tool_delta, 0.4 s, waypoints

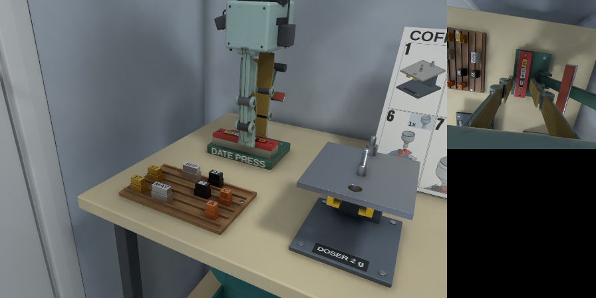R 68 258 654, 0 100 -1, 50 0 87, 50. Camera 324, 1 42 91, 100 -2 0

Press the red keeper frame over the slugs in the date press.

R500500482500500500501
